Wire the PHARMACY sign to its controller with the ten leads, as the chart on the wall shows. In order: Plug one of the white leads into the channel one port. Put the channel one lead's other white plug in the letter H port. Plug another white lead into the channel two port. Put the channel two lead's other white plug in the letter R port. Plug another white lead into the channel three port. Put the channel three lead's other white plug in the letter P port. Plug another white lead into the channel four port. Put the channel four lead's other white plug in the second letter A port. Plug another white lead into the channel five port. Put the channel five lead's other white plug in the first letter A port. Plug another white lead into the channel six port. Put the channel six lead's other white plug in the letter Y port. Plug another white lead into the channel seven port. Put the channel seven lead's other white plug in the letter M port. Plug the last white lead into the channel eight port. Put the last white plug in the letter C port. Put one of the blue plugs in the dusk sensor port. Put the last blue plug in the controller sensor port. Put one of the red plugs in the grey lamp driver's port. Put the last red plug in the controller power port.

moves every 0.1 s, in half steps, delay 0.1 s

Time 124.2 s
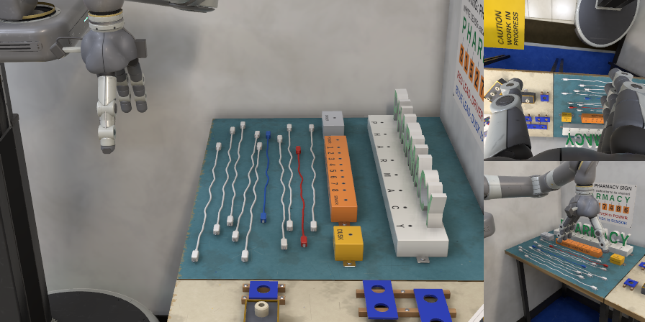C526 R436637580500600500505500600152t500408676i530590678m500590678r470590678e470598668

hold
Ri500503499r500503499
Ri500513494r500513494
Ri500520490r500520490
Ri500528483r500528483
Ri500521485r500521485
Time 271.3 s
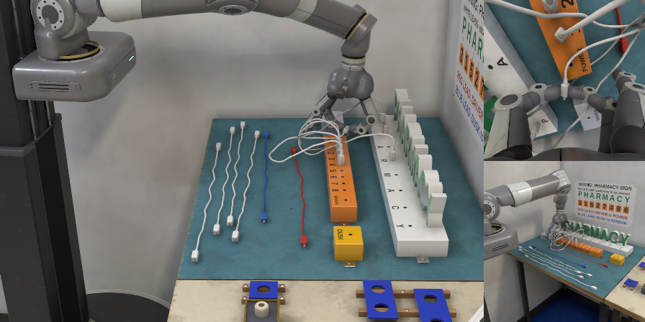C526 R559703708495600503411495545010t500482657i530595676m500515660r470595676e490594651

R500518500511500494500
R499518496518500491500
R497516492524500489500
R495510491527500486500
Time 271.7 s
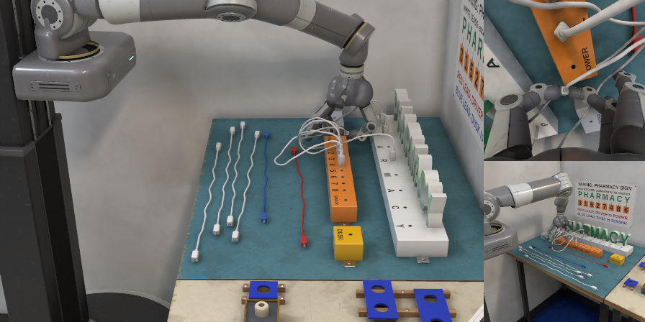C526 R560707708500599510410495544009t500483657i530595676m500515659r470595676e489597646

R497504492526500487500
R499500496523500490500
R499500498513500494500
hold
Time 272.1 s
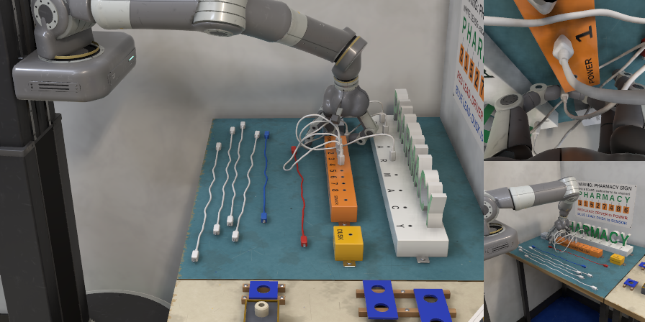C526 R559708707508596528410495543009t500482657i530595676m500515659r470595676e484601632

R499500498
hold
hold
hold
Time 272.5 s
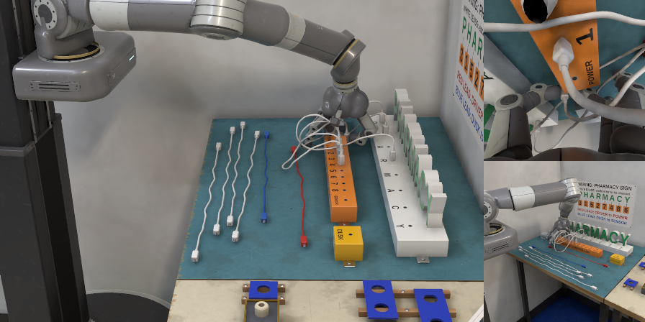C526 R559708707509595530410495543009t500483657i530595676m500515659r470595676e483601630

hold
R500496500
R503484508t500507497i500504498m500489494r500505498
R507466512t500512494i500506497m500481489r500506497e501488504
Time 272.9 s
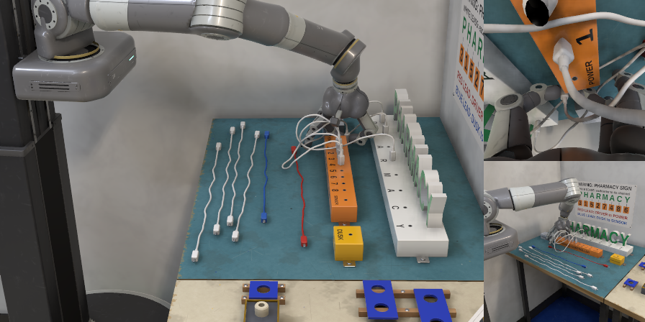C526 R559708707509595530410495543009t500483657i530595676m500515659r470595676e483601630

R506442511t500516491i500503498m500476484r500503498e496476498
R502422506t500516491i500499500m500476485r500499500
R498414501i500497501r500497502
R495416497500502500500i500497502r500497502
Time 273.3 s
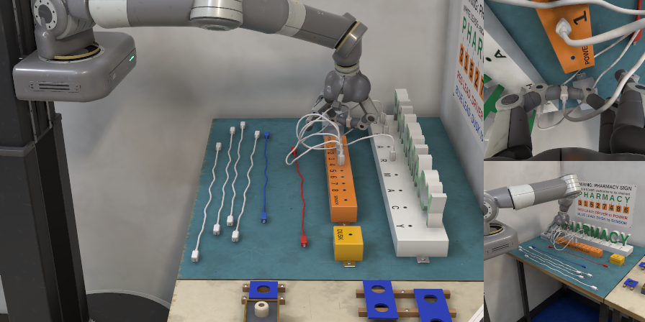C526 R560699709509595530410495543007t500484657i530599674m500513659r470599674e482595630

R475430474498514504500m500475484
R450446450496528508500i500498501r500498501
R437460433495536509500e446422461
R432470426495538509500e442428462
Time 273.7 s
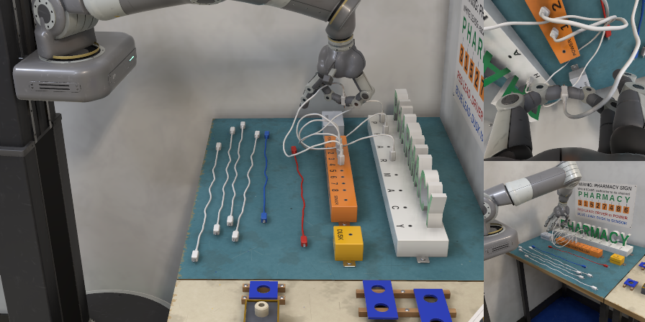C526 R554681704511596527416494553007t500484657i530596676m500514659r470596676e476580626

R435476421493538511500e441430470
R446478418493538511500e445438479
R483486414493536511500e465464484
R525496409495530509500
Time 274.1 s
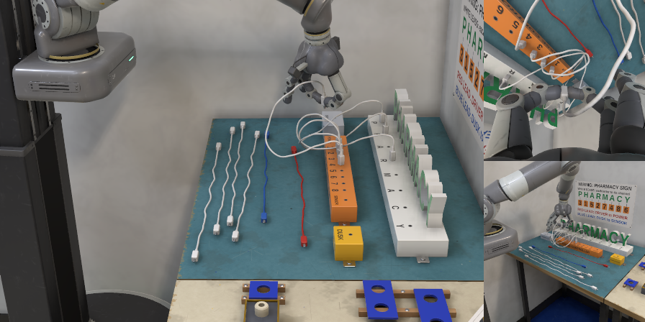C526 R542675689512597520432493573007t500484657i530595676m500514659r470595676e462564619

R553504409496526508500
R563506415496524508500
R564506419495524507500
R566506420494522505500
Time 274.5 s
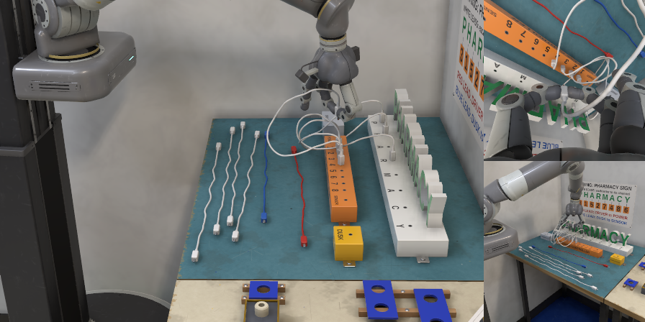C526 R550674667509599514453492588007t500484657i530595676m500514659r470595676e463565618

R567506417495522504500e527538509
R565506418495522504500e530544509
R564512419495520504500e533552512
R565518421496518501500e537570509
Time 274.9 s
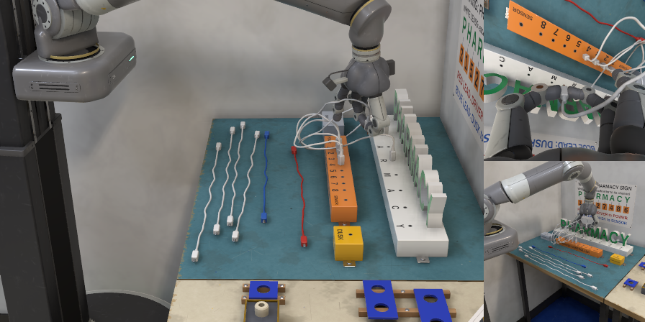C526 R564676648507599510470492595007t500484657i530595676m500514659r470595676e469574620

R560530427496514501500e533580510
R552542436496512501500e532586515
R531554462e524572511
R512564486
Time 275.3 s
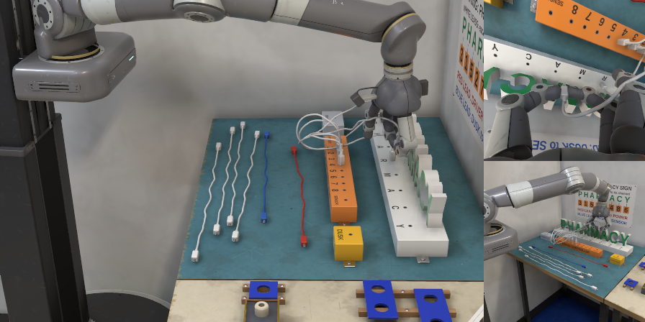C526 R577682632505600508481494598007t500484657i530595676m500514659r470595676e477592623

R503558498
R503548500
R501528502
hold
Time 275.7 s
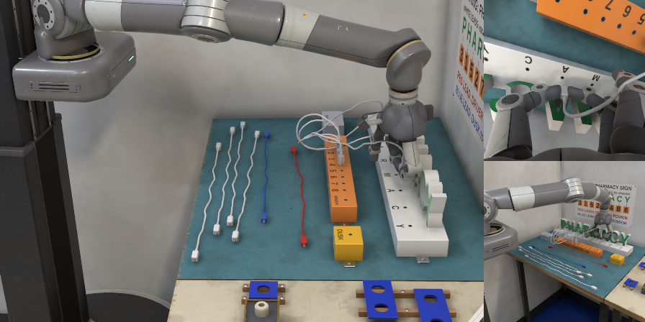C526 R579693630505600507482494598007t500484657i530595676m500514659r470595676e479601624

hold
hold
Ri500509496r500508496
Ri500516491r500516491
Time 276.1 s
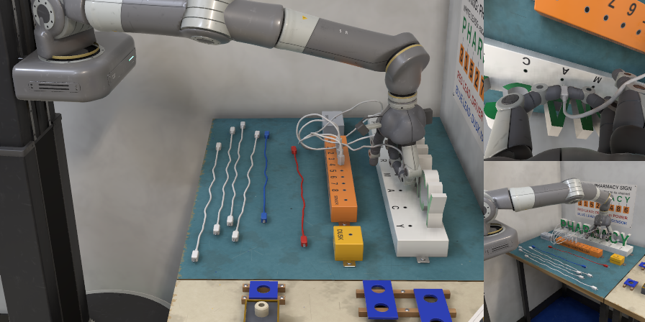C526 R579696630506600506481495598007t500484657i530595676m500514659r470595676e479601624

Ri500516491r500516491
Ri500515490r500515490
Ri500515489r500515489
Ri500513490r500514489
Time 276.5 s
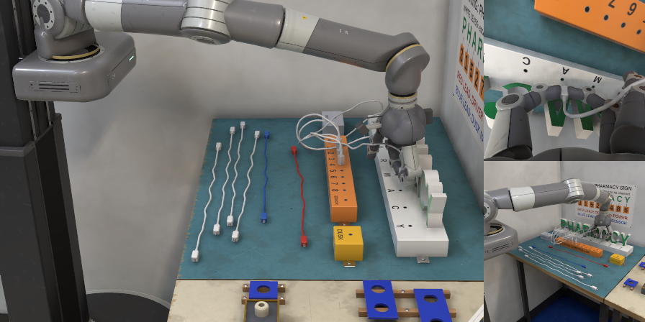C526 R579696630506600506481495598007t500484657i530612667m500514659r470612667e479601624

Ri500510492
hold
hold
R493510501502498496500
